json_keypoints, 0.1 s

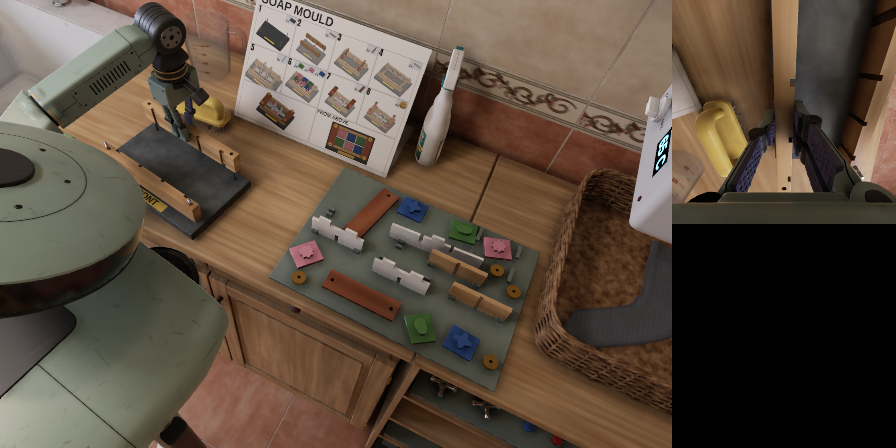R 576 306 102, 0 0 -100, -100 2 0, 20. Base. Camera 71 -371 911, 50 27 -82, 56 -82 7
{"arm": {"points": [576.2, 306.3, 221.8, 596.2, 305.5, 101.8, 556.6, 306.1, 101.8]}, "base": [0.0, 0.0, 0.000]}

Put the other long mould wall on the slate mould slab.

{"arm": {"points": [576.1, 306.4, 216.8, 586.4, 305.6, 96.8, 566.4, 305.9, 96.7]}}
